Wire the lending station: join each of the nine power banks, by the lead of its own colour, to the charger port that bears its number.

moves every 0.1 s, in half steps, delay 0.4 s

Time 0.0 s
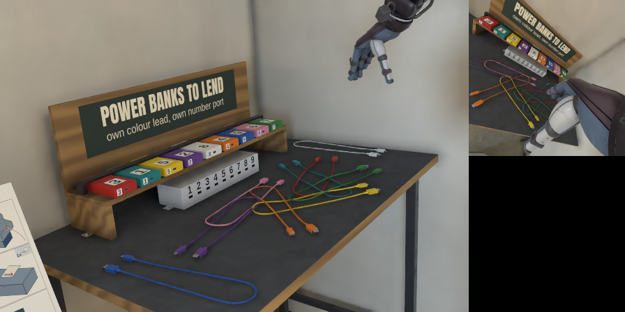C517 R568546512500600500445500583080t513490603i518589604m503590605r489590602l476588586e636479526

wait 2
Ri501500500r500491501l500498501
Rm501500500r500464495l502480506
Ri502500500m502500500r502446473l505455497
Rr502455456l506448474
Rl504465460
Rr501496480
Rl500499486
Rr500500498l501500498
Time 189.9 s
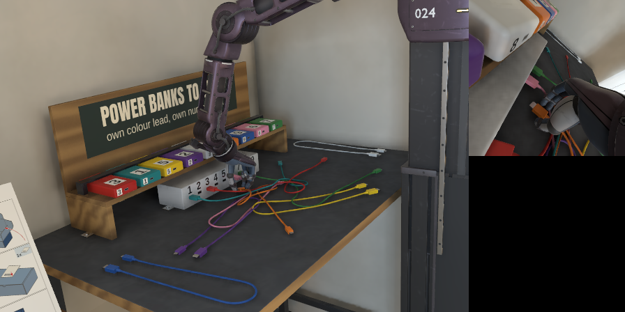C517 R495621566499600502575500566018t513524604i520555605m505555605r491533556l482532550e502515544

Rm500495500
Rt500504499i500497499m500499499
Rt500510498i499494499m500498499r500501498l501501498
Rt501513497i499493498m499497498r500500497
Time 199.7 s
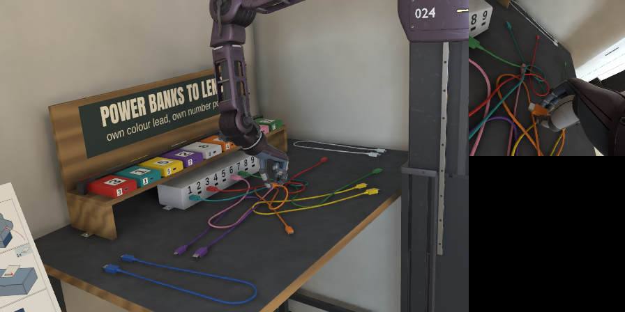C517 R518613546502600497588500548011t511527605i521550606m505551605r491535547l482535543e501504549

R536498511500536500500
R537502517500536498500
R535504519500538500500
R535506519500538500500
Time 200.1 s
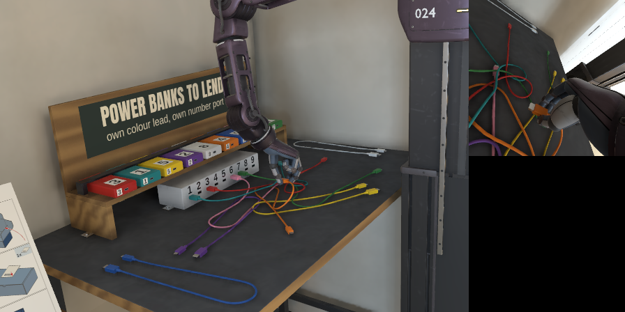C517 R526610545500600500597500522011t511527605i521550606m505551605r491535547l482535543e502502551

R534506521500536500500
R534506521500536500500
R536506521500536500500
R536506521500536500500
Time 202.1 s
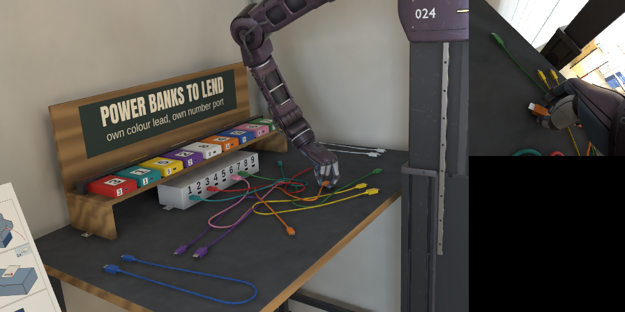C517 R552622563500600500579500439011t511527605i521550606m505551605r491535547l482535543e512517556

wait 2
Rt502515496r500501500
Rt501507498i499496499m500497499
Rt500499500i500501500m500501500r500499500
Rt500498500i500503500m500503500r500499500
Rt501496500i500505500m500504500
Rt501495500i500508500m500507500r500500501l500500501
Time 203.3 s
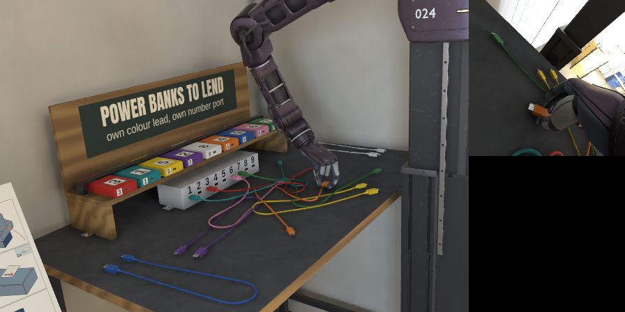C517 R552622563500600500579500439018t511523605i521553606m505555605r492535547l482535543e511517556

Rr500500502l501500501
Rr500500502
hold
Rl500500501
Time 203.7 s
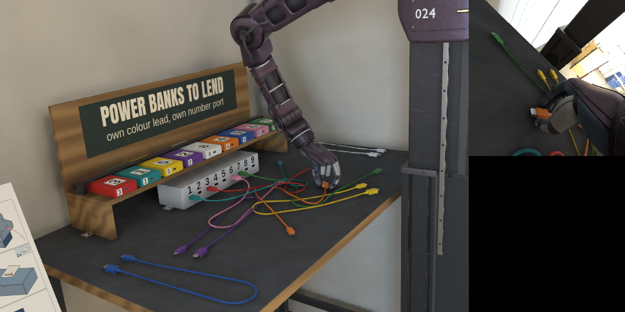C517 R552622563500600500579500439024t512521604i520558605m505557605r492534553l482533546e511517556

Rr500500501l500500501
Rl500500501
Rl500500501
Rt500499500i500502500m500501500l500500502
R500498498500498500500t500498500m500502500
R499498496500492500500
R499498496500486500500
R499498496500478500500
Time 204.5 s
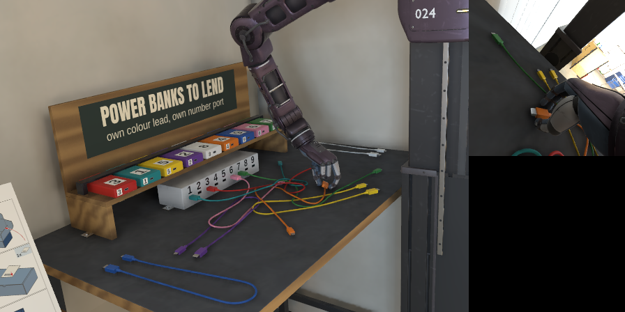C517 R552622563500600500579500439023t512521604i520557606m505557605r492534555l482533549e511517556

R500498498500472500500
R499500496500468500500
R501500496500468500500
R501498496500468500500
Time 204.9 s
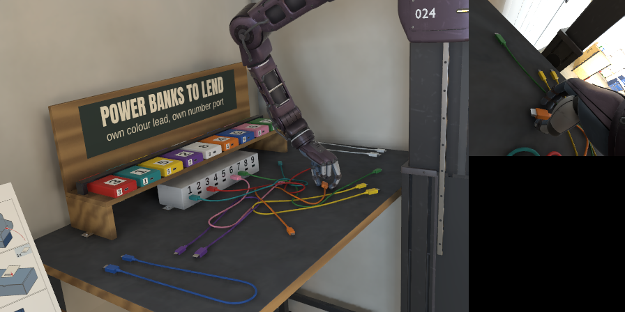C517 R551622563500600500583500445027t512519604i520559606m505559605r492534555l482533550e510517556

R499498496500468500500
R499500496500472502500
R499500496500480502500
R501500496500488500500
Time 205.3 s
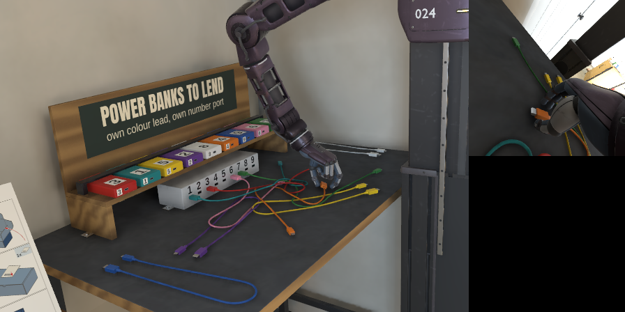C517 R551622562500600500594500465027t512519604i520559606m505559605r492534555l482533550e508516554

R502502498502494500500
hold
hold
hold
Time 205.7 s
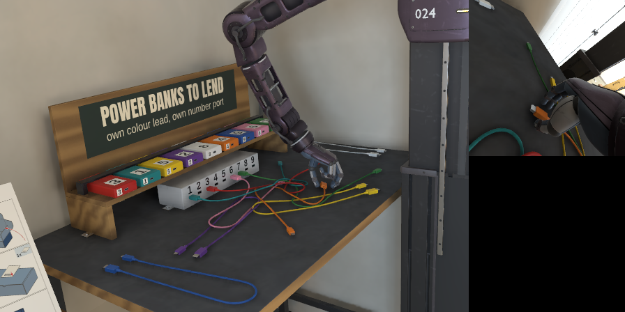C517 R551622562499600499599501483027t512519604i520559606m505559605r492534555l482533550e507516552

R500492498
R500484498
R502482498
R502486498
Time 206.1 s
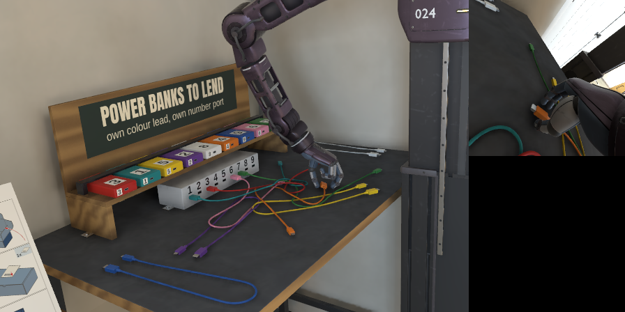C517 R551622562500600500599500485027t512519604i520559606m505559605r492534555l482533550e507516551

R502492498
hold
hold
R503496495500498498500t500505500i500494500m500495500
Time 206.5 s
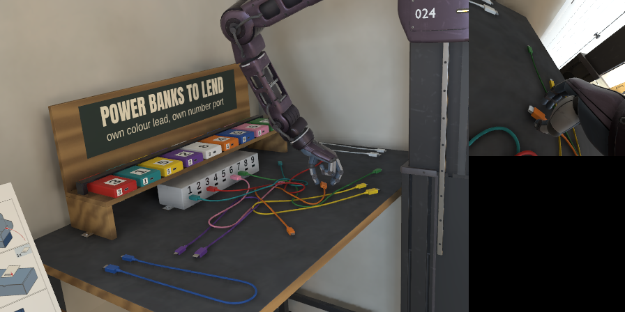C517 R551619562500600500599501485027t512519604i520559606m505559605r492534555l482533550e506513552

R507494493500496500500
R505500493i500494500m500495500
R501506496t500504500m500497500
R498510498t501503499i500497499m500498499
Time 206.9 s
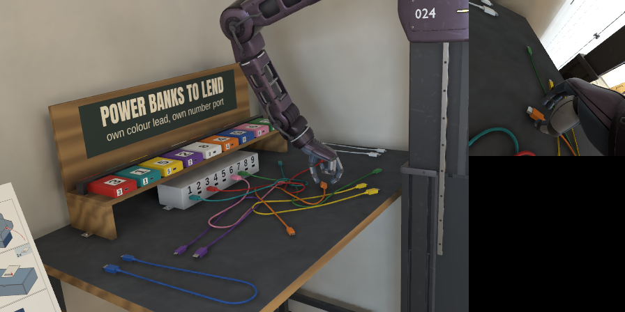C517 R551618562500600500599500485026t512520604i520558606m505559605r492534555l482533550e506513552

R496508499t500502500i500500499m500499500
R494508499t501503499i500498499m500498499
R492508499t501505499i500497499m500497499r500500498l500500498
R494508499t501506499m500496499
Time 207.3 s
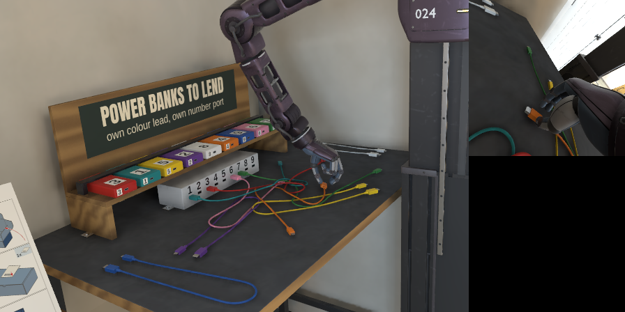C517 R552619561500600500599500486015t512525604i520552606m505553605r492534555l482533550e506514551

R496508499t500503499i499497499m500498499r500500497l501500498
R498506498500500500500i499497500l501500498
Rr500500498
Rt501503500r500501498l500500498
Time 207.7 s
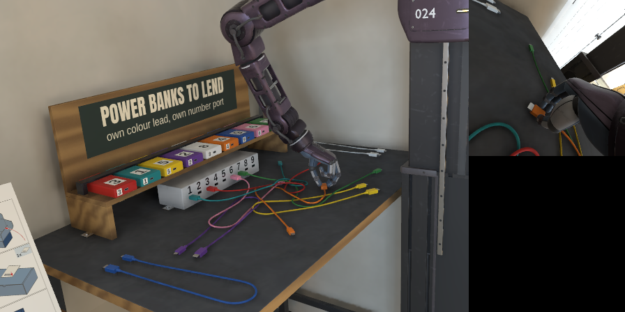C517 R550621562500600500599500486009t513529603i520550604m505551604r492534554l482533549e506515551

Rm500499500l500501499
Rt501502499
R495504497t500500499i500499500r500500501l500500501
R496502499t500499500i500501500m500501500r500499501
hold
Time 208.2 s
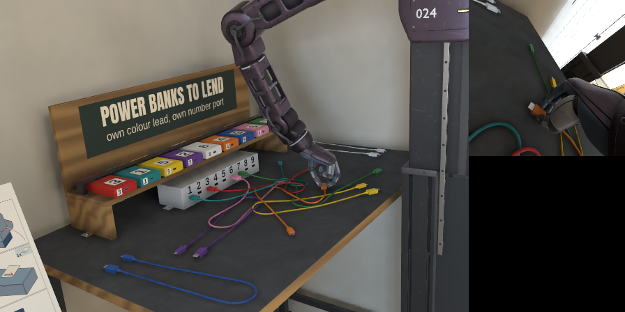C517 R550621562500600500599500486009t513529603i520550605m505551604r492534551l482534546e506515551

R498504500
hold
R500504498m500499500
Ri500498500
hold
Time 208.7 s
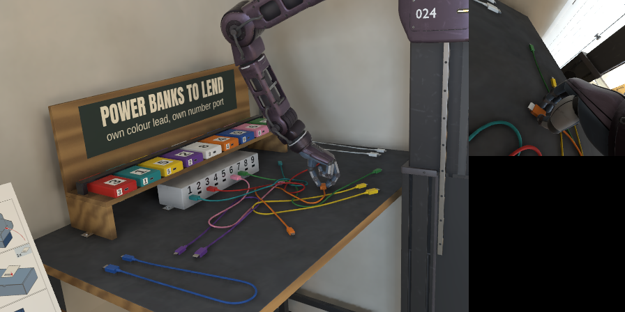C517 R550621562500600500599500486011t513528603i520552605m505552604r492534552l482533547e506515551

Rt500501499i500497499
hold
Rt500500499i499499499m500500499
R500502498
hold
Rt501501500
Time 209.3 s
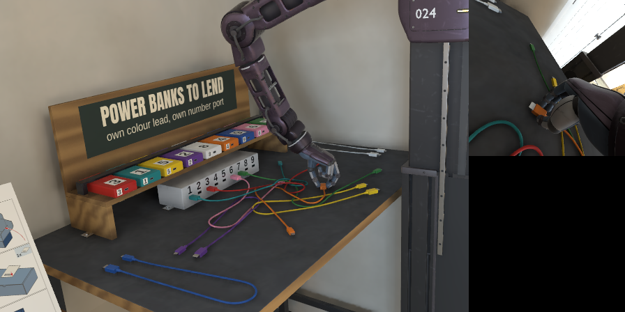C517 R550622562500600500599500486013t512527603i520552606m505552604r492534552l482533547e506516551

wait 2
Rt501503500i500497499m500500501r500500503l500500502
Rt501511497i500493498m499496499r500501501l500500501
Rt502518494i499490497m499493498r500501498l500501498
Rr500500498l501500498
Rt502517494i498490496m500492497r500500498l501501498
Rt502517494i499489496r500500498l500501498
Rm500492497l500500498
Rr500500498l500500498
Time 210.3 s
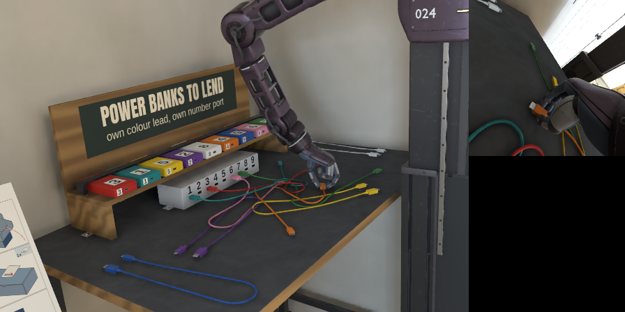C517 R549622562500600500599500486011t513528603i520551605m505552604r492534552l482534547e506516551

Rr500500498l500500498
hold
hold
R502490498r500501499l500501499
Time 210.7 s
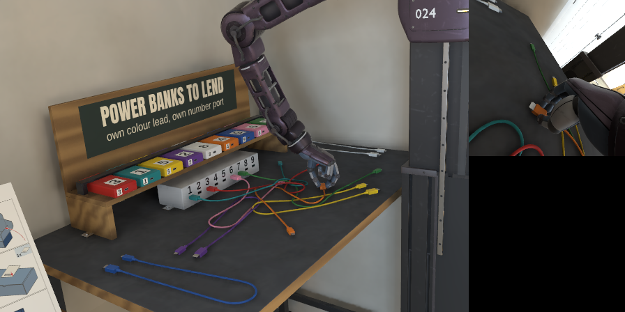C517 R549622562500600500599500486010t513528603i520551605m505552604r492534550l482534545e506516551

R502474498
R500450498t502516494i498491497m500493498
R495430497500496500500r499501499
R483436493500486500500
R470452488500478498500m499493497
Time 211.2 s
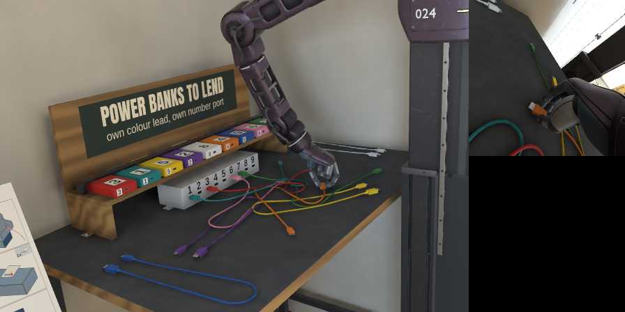C517 R550620562500600500599500486005t512531603i520548604m505550603r492535548l482535543e506513551

R457472484500472498500
R449488486500466500500
R445498486502464502500
R445500484502462502500
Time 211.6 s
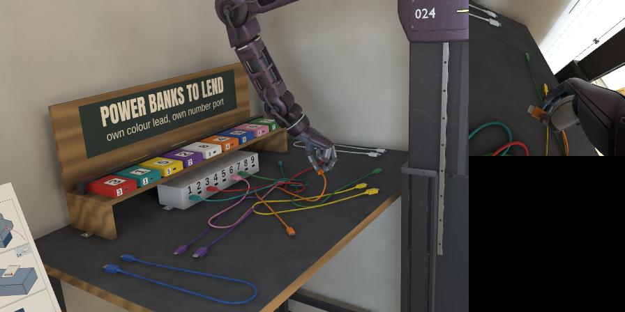C517 R547608561500600499600500493004t511531603i520546604m506550604r491536547l482535543e504500554

R443500484500462500500
R445500484500464500500
R447500482500464500500
R445500482500464502500
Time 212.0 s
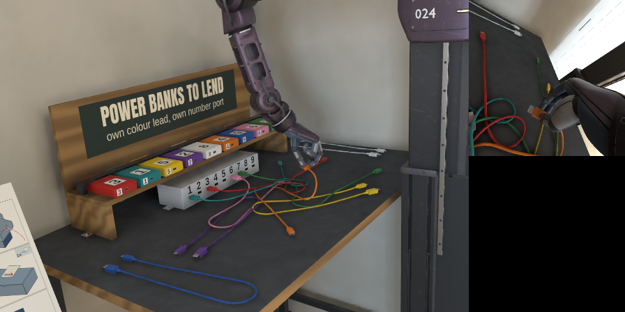C517 R536605558500600500599500517004t511531603i520546604m505549604r491536547l482535542e504496554

R445498484502464502500
R447498484502462502500
R447500482500462500500
R447500482500464500500
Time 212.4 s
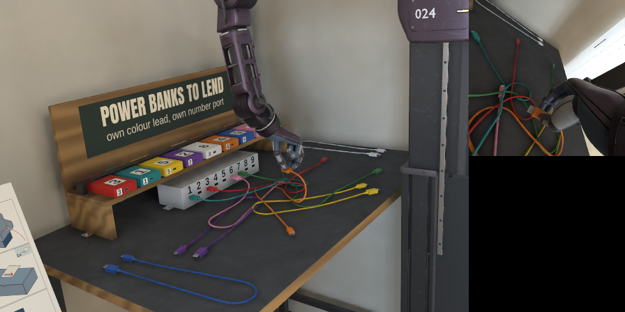C517 R524605555501600499590500543004t511531603i520546604m505549604r491536547l482535542e503497553

R449508484500466500500
R455522487500468500500
R470532490500478500500
R487534494
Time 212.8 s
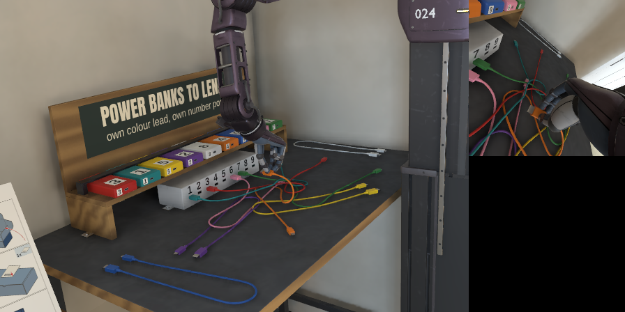C517 R512605552500600500575500566004t511531603i520546604m505549604r491536547l482535542e502499551

R500524498500498502500
R502510500
hold
hold
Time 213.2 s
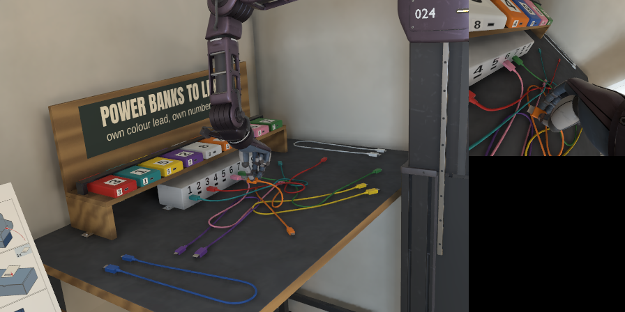C517 R504610550501600500561500579004t511531603i520546604m505549604r491536547l482535542e500504546

hold
hold
R514498500500506500500
R529498502500512500500
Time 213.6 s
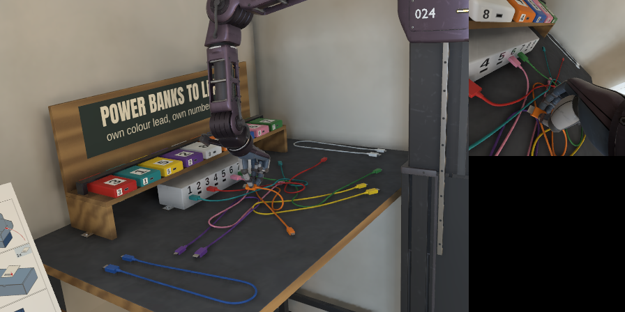C517 R504613550500600500561500579004t511531603i520546604m505549604r491536547l482535542e499506545

R545496505500520500500
R560496507500528500500
R570496505500532500500
R572496507500534500500
R573498511500534500500
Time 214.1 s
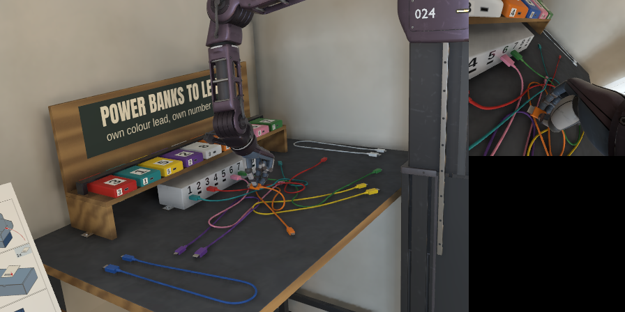C517 R509613551500600500567500574004t511531603i520546604m505549604r491536547l482535542e500505546

R571498513500534500500
R568500518500534498500
R565504526500534498500
R564508533500536498500
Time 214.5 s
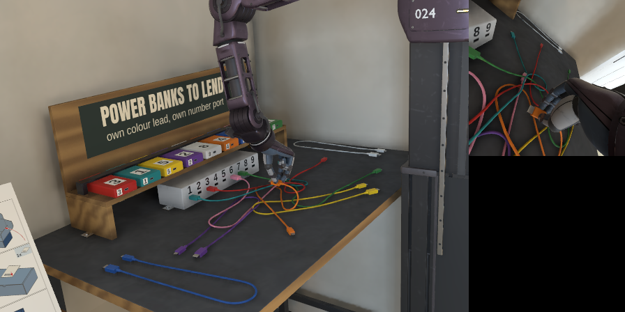C517 R524612553499600500583501555004t511531603i520546604m505549604r491536547l482535542e501504549

R562508535500534500500
R560508537500532500500
R556508536500532500500
R545508529500526500500
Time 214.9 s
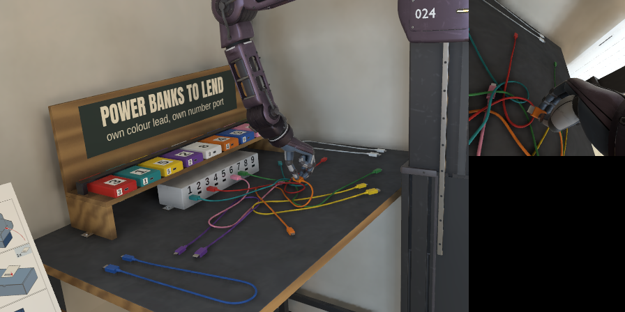C517 R538613558500600500595500532004t511531603i520546604m505549604r491536547l482535542e503505550

R534508521500520500500
R522512511500512500500
R510516502500506500500
R504518497
